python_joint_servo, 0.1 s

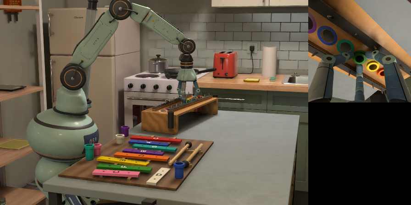R joints -23 22 96 -4 54 -62, 456 197 101, 1 0 -100, 5 100 0, 34, tips 0 -25 146, 21 12 146, -22 13 146. Torso joints 265. Base. Camera 1011 -1837 483, -33 93 -19, 94 33 -1
arm.servo_j([-0.406, 0.386, 1.680, -0.073, 0.934, -1.079])
arm.gripper.move(0.034)
arm.move_thumb(0.000, -0.025, 0.146)
arm.move_index(0.021, 0.012, 0.146)
arm.move_middle(-0.022, 0.013, 0.146)
torso.move(0.265)
base.move(0.000, 0.000, 0.000)

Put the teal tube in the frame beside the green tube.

arm.servo_j([-0.408, 0.361, 1.667, -0.071, 0.973, -1.080])
arm.gripper.move(0.044)
arm.move_thumb(0.000, -0.030, 0.146)
arm.move_index(0.026, 0.015, 0.146)
arm.move_middle(-0.026, 0.016, 0.146)
